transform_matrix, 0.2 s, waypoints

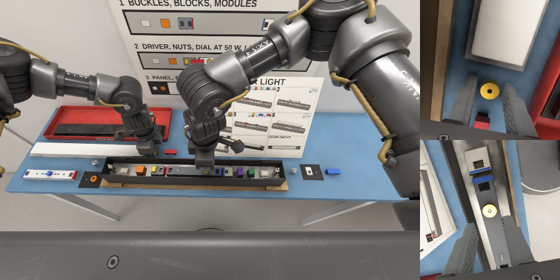R 369 12 979, 0 0 -100, -100 2 0, 32. L 471 216 863, -1 0 -100, 100 -2 -1, 31. Base. Head 0 57. Camera 120 1 1496, 54 0 -84, 0 -100 0
right matrix: -0.024 -1.000 0.003 0.369 -1.000 0.024 0.001 0.012 -0.001 -0.003 -1.000 0.979; gripper: 0.032
left matrix: 0.022 1.000 -0.005 0.471 1.000 -0.022 -0.004 0.216 -0.004 -0.005 -1.000 0.863; gripper: 0.031
base: 0.000 0.000 0.000
head: 0.000 1.001

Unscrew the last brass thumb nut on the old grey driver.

right matrix: -0.024 -1.000 0.003 0.369 -1.000 0.024 0.001 0.012 -0.001 -0.003 -1.000 0.970
left matrix: 0.022 1.000 -0.005 0.471 1.000 -0.022 -0.003 0.215 -0.004 -0.005 -1.000 0.863
